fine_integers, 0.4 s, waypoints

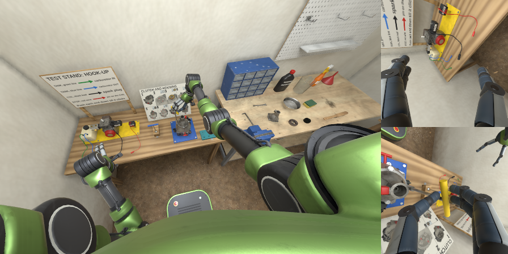R 673 -35 1140, -34 73 -59, -25 54 81, 18, tips 0 -17 146, 12 18 147, -12 18 146. L 426 385 1147, 69 33 -65, -58 -28 -76, 126, tips 0 75 145, 12 -74 147, -12 -74 147. Base. Head -12 58. Camera 102 -14 1833, 52 -11 -85, -21 -98 0
67315,-3534,114049,5663,-25791,-13083,1804,0,-1726,14576,1151,1764,14669,-1151,1811,14624,42553,38527,114747,-19830,12488,-5797,12610,0,7518,14543,1152,-7407,14654,-1152,-7406,14655,0,0,0,-2081,10136

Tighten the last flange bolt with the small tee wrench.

67320,-3536,114054,5664,-25793,-13082,0,0,-1139,14539,1151,1244,14681,-1151,1090,14677,42562,38525,114745,-19837,12487,-5807,12610,0,7519,14542,1151,-7410,14652,-1151,-7410,14652,-5,15,1,-2085,10136
